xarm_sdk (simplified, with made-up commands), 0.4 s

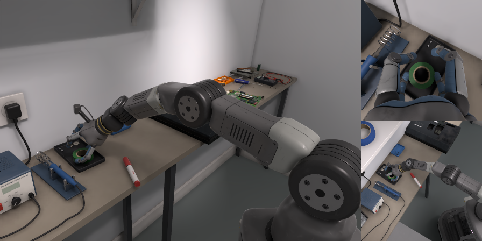R 544 -435 51, 71 -24 -66, -65 -57 -49, 59, tips 0 -23 123, 34 0 124, 0 49 124, -49 0 124. Camera 326 336 545, -13 -88 -46, -99 11 6
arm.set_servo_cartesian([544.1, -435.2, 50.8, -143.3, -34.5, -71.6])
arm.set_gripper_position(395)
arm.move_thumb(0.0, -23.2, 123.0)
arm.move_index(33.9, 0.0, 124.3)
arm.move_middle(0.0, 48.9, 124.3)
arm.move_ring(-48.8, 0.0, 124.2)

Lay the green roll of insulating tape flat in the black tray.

arm.set_servo_cartesian([544.2, -435.1, 50.7, -143.3, -34.5, -71.6])
arm.set_gripper_position(461)
arm.move_thumb(0.0, -23.8, 123.0)
arm.move_index(25.5, 0.0, 122.7)
arm.move_middle(0.0, 59.8, 122.8)
arm.move_ring(-59.3, 0.0, 122.8)
